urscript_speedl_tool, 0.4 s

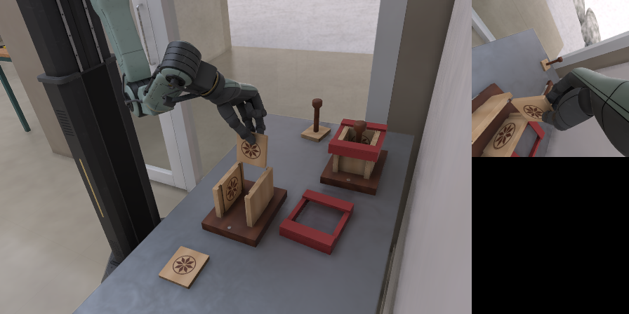R 5 420 741, 40 89 -21, 46 0 89, 5, tips 20 44 149, 31 67 150, 8 68 150, -13 51 68. Base. Camera 635, -5 54 84, 100 9 0

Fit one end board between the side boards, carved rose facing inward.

speedl(in_tool([0.006, 0.003, 0.013, -0.07, 0.02, 0.03]), a=5)
rq_move(255)
set_thumb([0.000, 0.000, 0.000])
set_index([0.000, 0.000, 0.000])
set_middle([0.000, 0.000, 0.000])
set_ring([0.000, 0.000, 0.000])
set_base([0.000, 0.000, 0.000])
